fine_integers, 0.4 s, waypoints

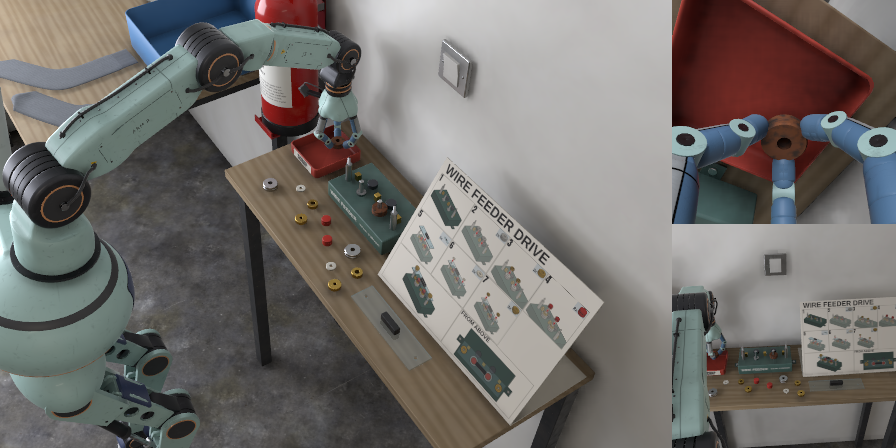R 637 136 44, 0 -1 -100, 100 7 0, 27, tips 0 -21 146, 19 11 146, -19 11 146. Base. Camera -75 -1178 1361, 32 60 -73, 88 -47 1
63678,13580,4383,21445,22941,-107,2738,0,-2130,14616,1859,1127,14623,-1923,1076,14605,0,0,0

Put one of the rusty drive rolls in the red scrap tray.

63668,13591,2085,21450,22921,-54,1239,0,-931,14119,359,27,13823,-373,187,13822,-2,3,0
